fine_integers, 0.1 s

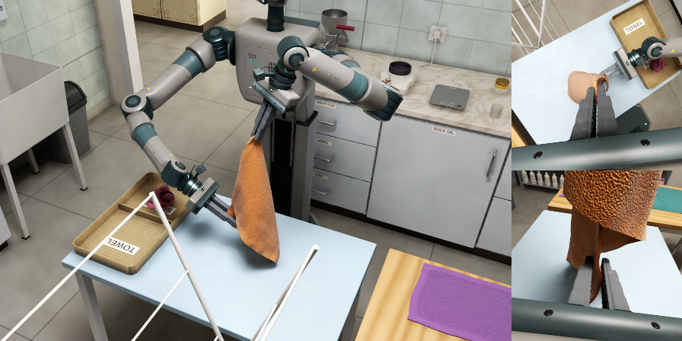R 648 136 951, 0 88 -47, 100 0 0, 14. L 653 210 1311, 17 -31 -94, -38 -90 22, 4. Base. Camera 1766 738 2092, -73 -35 -59, -43 90 0
64800,13583,95078,-15554,-15552,-9357,1369,65276,21043,131095,27984,-5288,3247,382,0,0,0

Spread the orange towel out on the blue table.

64820,11641,95204,-15553,-15545,-9347,866,65270,21043,131112,27980,-5299,3250,552,-4,-7,-3
